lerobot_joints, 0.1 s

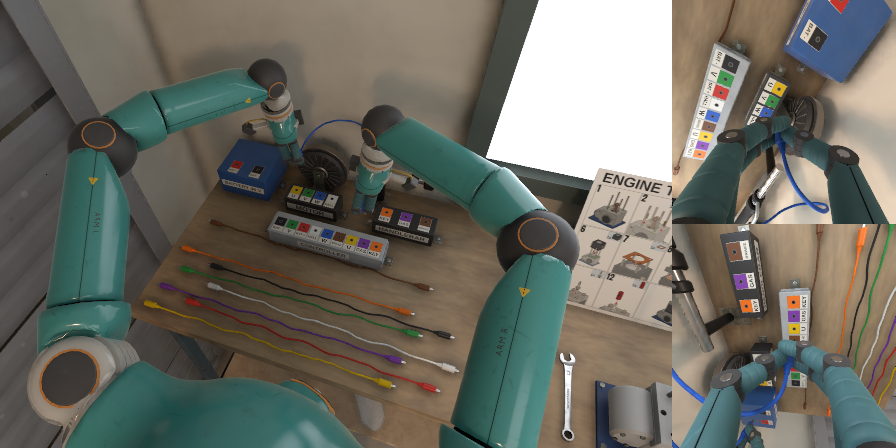R joints 128 37 -91 73 108 -75 -120, 585 21 988, 14 13 -98, -99 0 -14, 0, tips 0 -5 143, 12 2 144, -12 16 147. L joints 128 58 -103 69 -71 71 62, 669 218 992, 25 -3 -97, 87 45 21, 0, tips 0 5 142, 12 -1 144, -12 -15 148. Torso joints 416. Base. Camera 5 -138 1685, 57 22 -79, 34 -94 -2
{"right_j1.pos": 128.3, "right_j2.pos": 37.4, "right_j3.pos": -90.6, "right_j4.pos": 72.7, "right_j5.pos": 108.3, "right_j6.pos": -75.0, "right_j7.pos": -119.7, "right_grip.pos": 0, "right_thumb_x.pos": 0.0, "right_thumb_y.pos": -4.7, "right_thumb_z.pos": 143.0, "right_index_x.pos": 11.5, "right_index_y.pos": 1.9, "right_index_z.pos": 144.1, "right_middle_x.pos": -11.5, "right_middle_y.pos": 15.8, "right_middle_z.pos": 146.9, "left_j1.pos": 128.0, "left_j2.pos": 57.8, "left_j3.pos": -102.7, "left_j4.pos": 69.3, "left_j5.pos": -71.4, "left_j6.pos": 71.2, "left_j7.pos": 61.8, "left_grip.pos": 0, "left_thumb_x.pos": 0.0, "left_thumb_y.pos": 5.3, "left_thumb_z.pos": 142.2, "left_index_x.pos": 11.5, "left_index_y.pos": -1.4, "left_index_z.pos": 143.9, "left_middle_x.pos": -11.5, "left_middle_y.pos": -14.9, "left_middle_z.pos": 147.8, "t1.pos": 415.8, "forward.pos": 0.0, "left.pos": 0.0, "turn_left.pos": 0.0}

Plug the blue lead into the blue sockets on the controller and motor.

{"right_j1.pos": 125.6, "right_j2.pos": 37.8, "right_j3.pos": -89.7, "right_j4.pos": 76.5, "right_j5.pos": 106.1, "right_j6.pos": -65.8, "right_j7.pos": -112.6, "right_grip.pos": 0, "right_thumb_x.pos": 0.0, "right_thumb_y.pos": 2.5, "right_thumb_z.pos": 139.7, "right_index_x.pos": 11.5, "right_index_y.pos": -2.5, "right_index_z.pos": 142.0, "right_middle_x.pos": -11.5, "right_middle_y.pos": 2.9, "right_middle_z.pos": 141.7, "left_j1.pos": 126.0, "left_j2.pos": 60.3, "left_j3.pos": -103.5, "left_j4.pos": 75.1, "left_j5.pos": -72.4, "left_j6.pos": 60.7, "left_j7.pos": 70.7, "left_grip.pos": 0, "left_thumb_x.pos": 0.0, "left_thumb_y.pos": -1.8, "left_thumb_z.pos": 139.4, "left_index_x.pos": 11.5, "left_index_y.pos": 2.2, "left_index_z.pos": 142.2, "left_middle_x.pos": -11.5, "left_middle_y.pos": 0.4, "left_middle_z.pos": 141.7, "t1.pos": 416.2, "forward.pos": -0.1, "left.pos": 0.0, "turn_left.pos": 0.0}
